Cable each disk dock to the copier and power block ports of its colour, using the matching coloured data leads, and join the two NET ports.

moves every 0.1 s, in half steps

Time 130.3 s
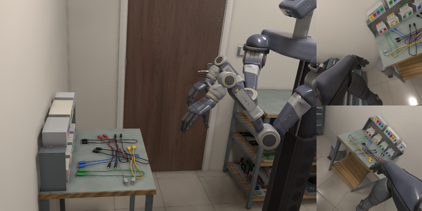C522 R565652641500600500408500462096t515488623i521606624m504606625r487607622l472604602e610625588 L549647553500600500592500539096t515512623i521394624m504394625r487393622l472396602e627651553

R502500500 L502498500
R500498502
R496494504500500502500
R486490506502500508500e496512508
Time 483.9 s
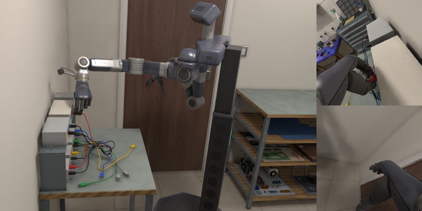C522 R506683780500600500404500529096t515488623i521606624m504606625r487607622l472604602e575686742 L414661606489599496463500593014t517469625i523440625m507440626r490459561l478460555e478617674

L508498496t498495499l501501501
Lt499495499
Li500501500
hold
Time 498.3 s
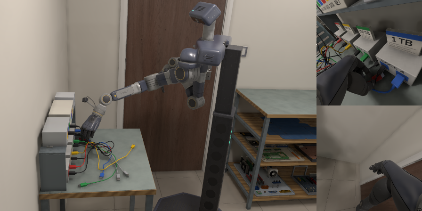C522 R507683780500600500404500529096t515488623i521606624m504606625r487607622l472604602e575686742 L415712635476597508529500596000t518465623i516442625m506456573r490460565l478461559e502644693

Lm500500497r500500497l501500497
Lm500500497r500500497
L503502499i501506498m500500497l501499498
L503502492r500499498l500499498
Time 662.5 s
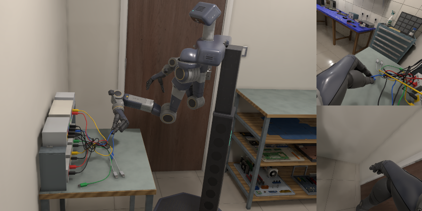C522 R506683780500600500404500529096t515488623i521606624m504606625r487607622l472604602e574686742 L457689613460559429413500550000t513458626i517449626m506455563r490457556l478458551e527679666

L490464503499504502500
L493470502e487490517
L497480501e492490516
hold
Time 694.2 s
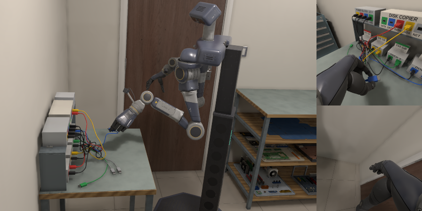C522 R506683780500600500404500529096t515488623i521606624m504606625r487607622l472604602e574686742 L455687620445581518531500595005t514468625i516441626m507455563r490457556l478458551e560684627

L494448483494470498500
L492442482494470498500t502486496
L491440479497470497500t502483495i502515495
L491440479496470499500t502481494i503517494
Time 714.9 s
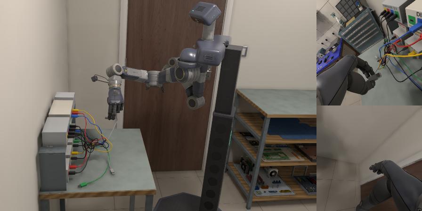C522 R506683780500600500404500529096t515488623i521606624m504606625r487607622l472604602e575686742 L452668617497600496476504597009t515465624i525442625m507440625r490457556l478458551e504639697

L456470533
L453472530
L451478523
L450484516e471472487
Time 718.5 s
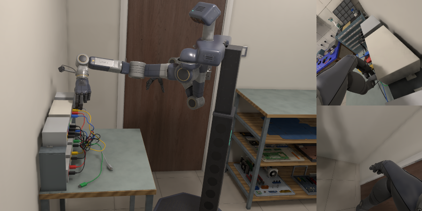C522 R506683780500600500404500529096t515488623i521606624m504606625r487607622l472604602e575686742 L411661622498600496474503596009t515465624i524442625m506440625r490457556l478458551e480623676

L496498500
L496500500
L494500500
hold
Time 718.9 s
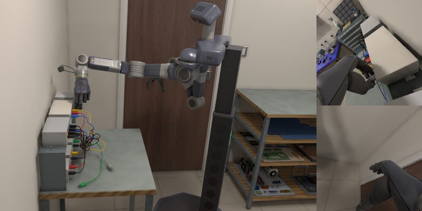C522 R507683780500600500404500529096t515488623i521606624m504606625r487607622l472604602e574686742 L411661622498600496473503596009t514465624i524442625m505440625r490457556l478458551e479622675

hold
hold
L497500501500500504500
L497502501499500508500t505470486i497517492m500515492
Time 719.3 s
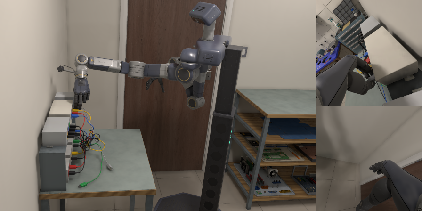C522 R507683780500600500404500529096t515488623i521606624m504606625r487607622l472604602e574686742 L410661622497600496473503596009t514465624i524442625m505440625r490457556l478458551e479623675

L497502501497502508500t505469486i497518492
Lt505469485
L490500503501500498500
L486500503503500492500i495518492
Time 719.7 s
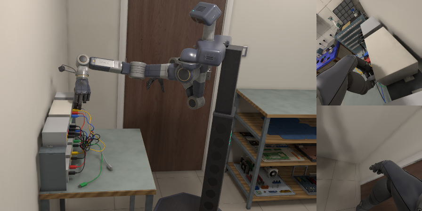C522 R507683780500600500404500529096t515488623i521606624m504606625r487607622l472604602e574686742 L410662622494600495473503596008t514465624i526442625m507440625r490457556l478458551e479623675

L486500503
L483500505
L483500505
L483502505
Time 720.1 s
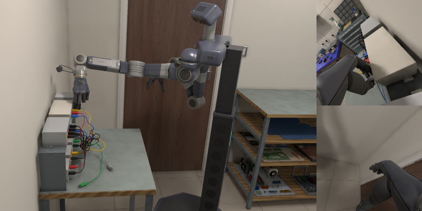C522 R507683780500600500404500529096t515488623i521606624m504606625r487607622l472604602e574686742 L410661622498600496472503596008t513464624i525442625m507440625r490457556l478458551e477622672

L484502503
Lt506468485i496515494
hold
hold
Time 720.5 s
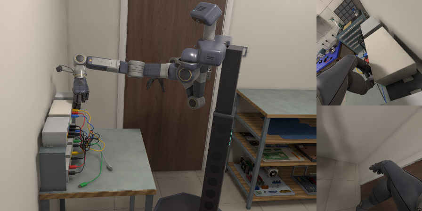C522 R507683780500600500404500529096t515488623i521606624m504606625r487607622l472604602e574686742 L409661622498600496472503596008t512464624i525442625m507440625r490457556l478458551e477622672

Lt508463480i495519491m498519490
L483502505t508461479i495520491
L483504505i496521490
Lt511462479i500522490m504520490
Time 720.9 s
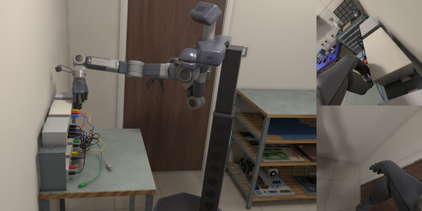C522 R507683780500600500404500529096t515488623i521606624m504606625r487607622l472604602e574686742 L408661622498600496472504596008t509463623i517440625m499440625r490457556l478458551e477621671

L489504502i502523490
L488504504502502501500
L487502501
L485502501t510462479i495521490
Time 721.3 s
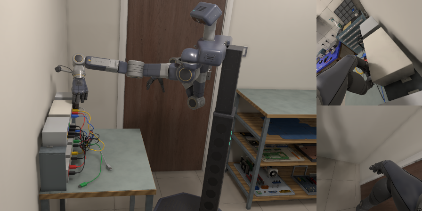C522 R507683780500600500404500529096t515488623i521606624m504606625r487607622l472604602e574686742 L408661622499600496472504596008t511463623i526441625m509439625r490457556l478458551e476621670

L482502502
L482502504
hold
hold
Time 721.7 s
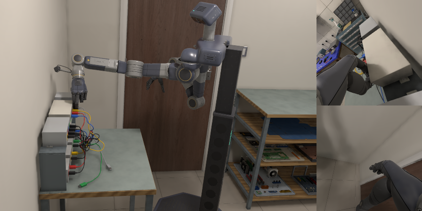C522 R507683780500600500404500529096t515488623i521606624m504606625r487607622l472604602e574686742 L407661622499600496472504596008t507463623i519440625m508439625r490457556l478458551e476620669

hold
hold
L496502500t512467483i501519492m497517491
L503500499t511470486i501517493m497516492
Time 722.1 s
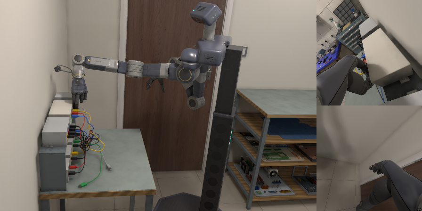C522 R507683780500600500404500529096t515488623i521606624m504606625r487607622l472604602e574686742 L407661622498600496473503596008t508463623i521441625m508439625r490457556l478458551e476621670

L506500500t510473488i501516494m497514493
L508500501t509475489i500515494m498513494
L512500502t508476490i500514495
L512500502t507477491m498512495
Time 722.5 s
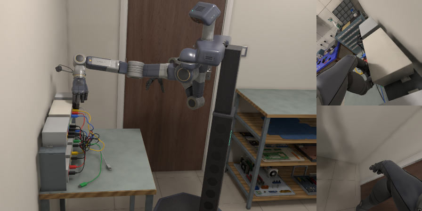C522 R506683780500600500404500529096t515488623i521606624m504606625r487607622l472604602e574686742 L408661622497600496473503596009t511464623i524441626m508439625r490457556l478458551e478622673

L510500502i498513495m498511495
Lt505478491i497513495
Lt504478491
hold
Lt502483494i498510497m499508497
L504500500t501494498i499503499m500503499
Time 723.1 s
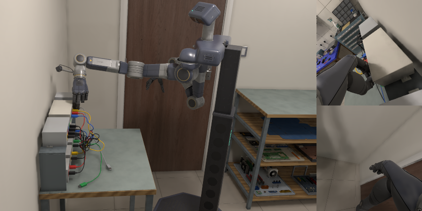C522 R506683780500600500404500529096t515488623i521606624m504606625r487607622l472604602e575686742 L408661622497600496474503596009t511464623i524441626m507439625r490457556l478458551e478622673

L503500499t500501500i500499500m500499500
L503500499t500502500i500498500m500498500
L503498499t500503500i500497500m500496500
L506490500t500504500i500496500m500495500
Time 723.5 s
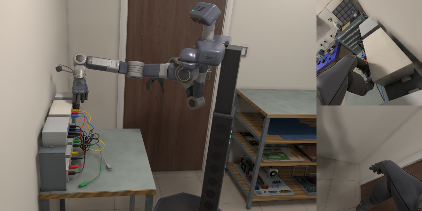C522 R507683780500600500404500529096t515488623i521606624m504606625r487607622l472604602e575686742 L408661622498600496473503596014t511467624i524438626m507438625r490457556l478458551e478622672

L512478502t502505500i500496499m500494500r500502504l501502502e505490510
L526472505500502500500t503504501i500497500r500501504l500501503e515488529
L544472508m499500500r500502507l501502506e522500540
L562482512502504501500t502501500l500500504e536514554
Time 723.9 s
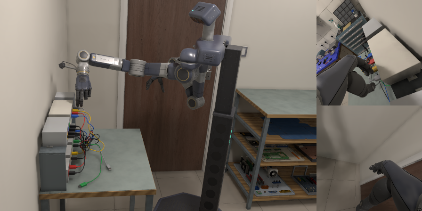C522 R506683780500600500404500529096t515488623i521606624m504606625r487607622l472604602e575686742 L414656623498600497474503597024t513472624i524434626m507432625r490459560l478460554e481621679

L572492514502506501500r500500504l500500502e544520559
L571496511502506501500t501500500m500501500r500500502l500500502
L560498509503506499500r500500502
L547498507503506499500
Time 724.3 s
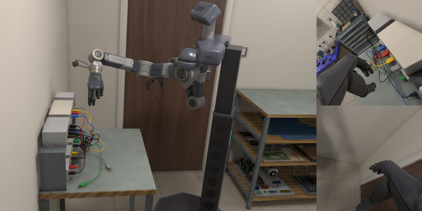C522 R507683780500600500404500529096t515488623i521606624m504606625r487607622l472604602e575686742 L428655626497600499479500598023t515472624i524434626m506434625r490459564l478460558e491625690

L535500504r500500502l500500501
L519500501500502500500r500500501
hold
L503498499
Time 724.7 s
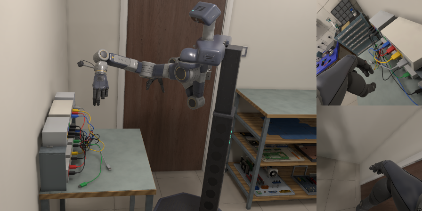C522 R506683780500600500404500529096t515488623i521606624m504606625r487607622l472604602e575686742 L433655627497600499481500598023t515472624i524434626m506434625r490460566l478460559e494627693

Ll501501501
L505500498
L515502493
L530504488500502500500
L546508481500514500500e527512520
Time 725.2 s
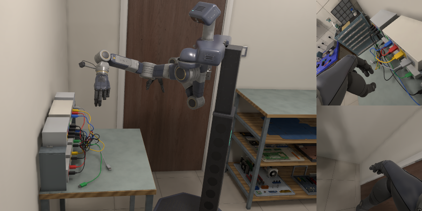C522 R506683780500600500404500529096t515488623i521606624m504606625r487607622l472604602e575686742 L435655626497600499481500598023t515472624i524434626m506434625r490460566l479461560e495628694

L558510476500526500500e537516526
L569514470500532500500e540518525
L572520460500534500500
L567526450500534500500
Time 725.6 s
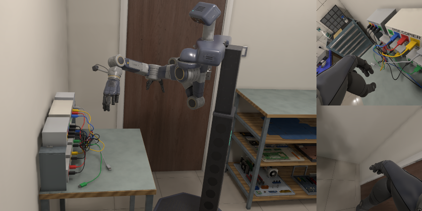C522 R507683780500600500404500529096t515488623i521606624m504606625r487607622l472604602e574686742 L450659619497600501505500600023t515472624i524434626m506434625r490460566l479461560e504632700

L558532440500536500500
L546538432500536500500
L533540427498534499500
L523542425498534499500
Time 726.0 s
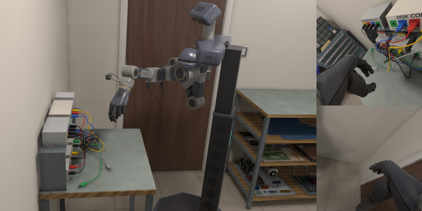C522 R507683780500600500404500529096t515488623i521606624m504606625r487607622l472604602e574686742 L459666606497600502528499596023t515472624i524434626m506434625r490460566l479461560e501635697

L518546423500536500500
L513546424500536500500
L509546424500536500500
L503550429499536502500
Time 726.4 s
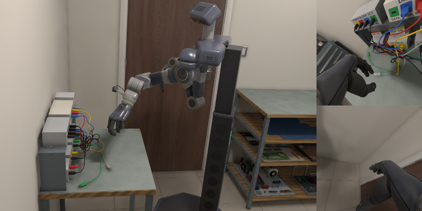C522 R506683780500600500404500529096t515488623i521606624m504606625r487607622l472604602e574686742 L463676590498600502553499585023t515472624i524434626m506434625r490460566l479461560e489641681

L497556433499536502500e469536416
L487560444499536502500e480534422
L478562456499534502500
L477560470498534499500
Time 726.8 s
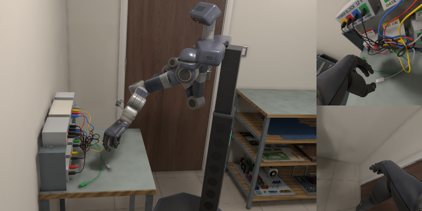C522 R506683780500600500404500529096t515488623i521606624m504606625r487607622l472604602e575686742 L461689576498600503574500568023t515472624i524434626m506434625r490460566l479461560e484649663

L483554483498530499500
L491544495499518502500
L497532501e506510496
L501516503
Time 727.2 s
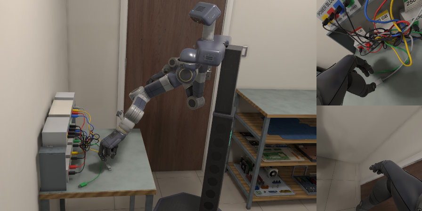C522 R506683780500600500404500529096t515488623i521606624m504606625r487607622l472604602e574686742 L457701572499600503585500553023t515472624i524434626m506434625r490460566l479461560e486655658

L502504501500500500500
hold
L502498501
hold
hold
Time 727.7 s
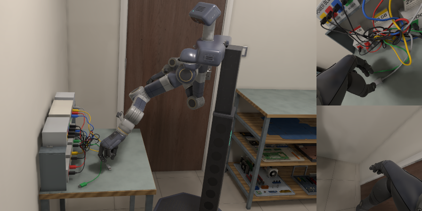C522 R506683780500600500404500529096t515488623i521606624m504606625r487607622l472604602e574686742 L457702572499600503585500553023t515472624i524434626m506434625r490460566l479461560e486655658

hold
L501496503
hold
L502498501
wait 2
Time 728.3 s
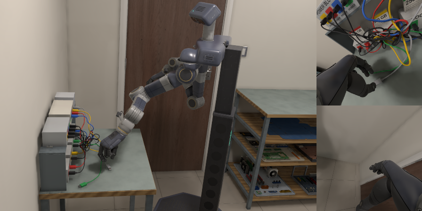C522 R506683780500600500404500529096t515488623i521606624m504606625r487607622l472604602e574686742 L457702572498600503585500553023t515472624i524434626m506434625r490460566l479461560e486655658

L504514501
L505532504
L503540503499498502500
L503540503
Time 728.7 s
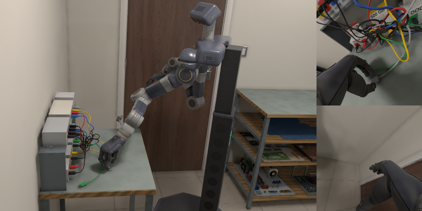C522 R506683780500600500404500529096t515488623i521606624m504606625r487607622l472604602e574686742 L457708573498600503584500554023t515472624i524434626m506434625r490460566l479461560e488657659

L503532503
L502522501
L502510501e498498499
L502502501
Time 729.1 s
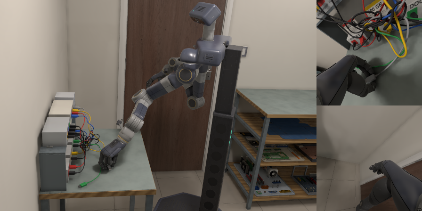C522 R507683780500600500404500529096t515488623i521606624m504606625r487607622l472604602e574686742 L457713573498600503584501554022t515472624i524434626m506434625r490460566l479461560e490659659

Lt501501500
hold
Lt501496500i500506500m500504500
Lm500505500
L503500499i500507499
Lt500495500i500508499m500505500
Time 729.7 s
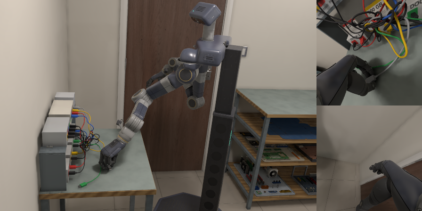C522 R506683780500600500404500529096t515488623i521606624m504606625r487607622l472604602e574687742 L457713573497600503584501554015t515469624i524438626m506438625r490460566l479461560e489659659

Lt500496500i500507499m500505500
Lt499500500i499501500m500501500
L502500501t500495498i499502499m500502499r500500499l500500499
Lt501490497i499503498m500503498r500500497l500500498
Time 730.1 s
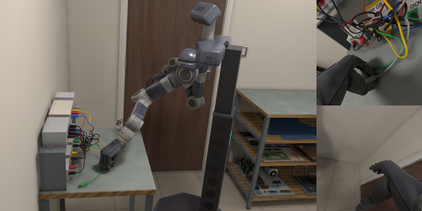C522 R506683780500600500404500529096t515488623i521606624m504606625r487607622l472604602e574687742 L457713573498600502584501554013t515469625i524441626m506440626r490460566l479461560e489659659

Lt501488496i499505498m500505498l501500497
Li499506498r500500497
Lm500506498r500500497l501499497
L504496501t502485495i498510497m499508496r500500497
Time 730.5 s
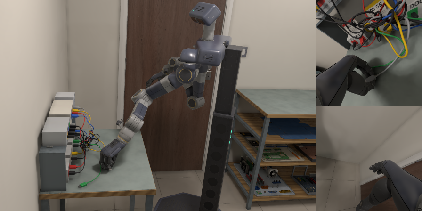C522 R506683780500600500404500529096t515488623i521606624m504606625r487607622l472604602e574687742 L457713573498600502584501554011t515466624i524441625m507440625r490460562l479461556e489659659

L506492500t502482494i498511496m499510495r500500497l500500498
L508488503500496500500r500500497l500500498
L511486506500490500500m500509496l500500498
L516486510500482500500t502481493r500499497l500499498
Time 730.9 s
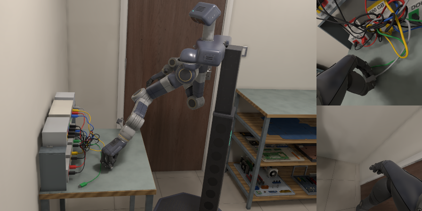C522 R506683780500600500404500529096t515488623i521606624m504606625r487607622l472604602e574687742 L459711574498600502582500557010t515467624i524442625m506441625r490460559l479460553e489658661

L520486516500472500500
L521490523500466500500
L525494526501464498500r499499499l500499499
L526496527501464498500e500458553
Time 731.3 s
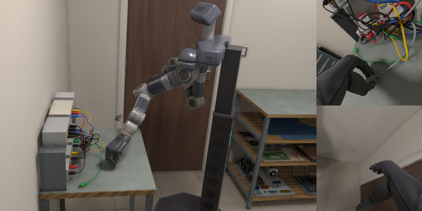C522 R506683780500600500404500529096t515488623i521606624m504606625r487607622l472604602e574687742 L462709578497600502568500573010t515466624i524442625m507441625r490459557l479460552e490653671

L526496527500464500500e498452551
L524498528500464500500r500499499l500499499e497448548
L521500531499464497500e495440543
L518498532499466497500e491430537
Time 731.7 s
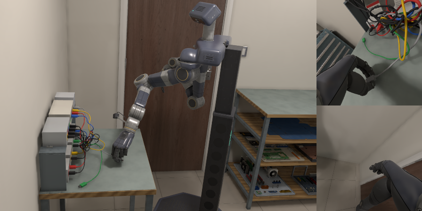C522 R506683780500600500404500529096t515488623i521606624m504606625r487607622l472604602e575686742 L468709585497600501542500591010t515466624i524442625m507441625r490458556l478458551e490642682

L517498534501466498500
L515500535501464498500
L510500536500464500500e476396506
L507500534500464500500e481410495
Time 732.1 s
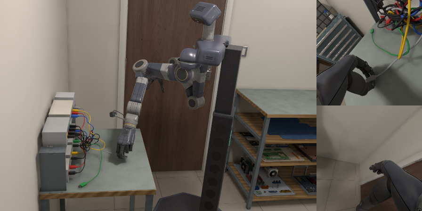C522 R506683780500600500404500529096t515488623i521606624m504606625r487607622l472604602e574686742 L471709593498600500516500599010t515466624i524442625m507441625r490458556l478458551e486622686

L501498532501468498500e497446503
L501498532502470501500e522496527
L505500532500466500500e542538543
L505500532499464497500
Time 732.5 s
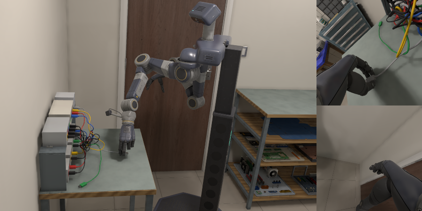C522 R506683780500600500404500529096t515488623i521606624m504606625r487607622l472604602e575686742 L471709600498600500491499600010t515466624i524442625m507441625r490458556l478458551e490619691

L502498535501462498500
L500498534500462500500
L496500533500464500500
L494500534500464500500e506508502
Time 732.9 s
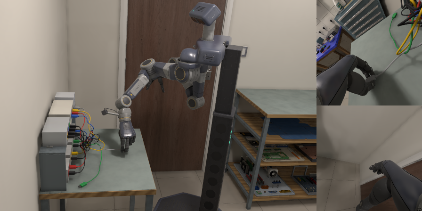C522 R506683780500600500404500529096t515488623i521606624m504606625r487607622l472604602e574687742 L471708607499600499467500594010t515466624i524442625m507441625r490458556l478458551e497625697

L494500534500462500500t503482494r500499500
L492500533502464501500
L490500533503464499500
L486500531503464499500
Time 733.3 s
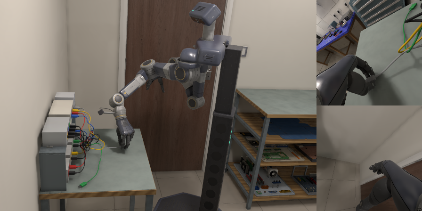C522 R506683780500600500404500529096t515488623i521606624m504606625r487607622l472604602e575686742 L468709616499600499439500579010t516466624i524442625m507441625r490457556l478458551e496626696

L486500531500464500500e480492484
L486500531500464500500
L486500531502464501500
L484500531502464501500
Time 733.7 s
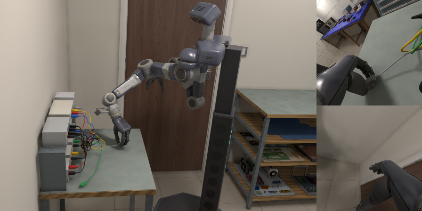C522 R506683780500600500404500529096t515488623i521606624m504606625r487607622l472604602e575686742 L465709623499600499419500559010t516466624i524442625m507441625r490457556l478458551e492625692

L483502530502466501500
L481502523502466501500e472494471
L481504506502464501500e464496459
L484508492503464499500e464500453
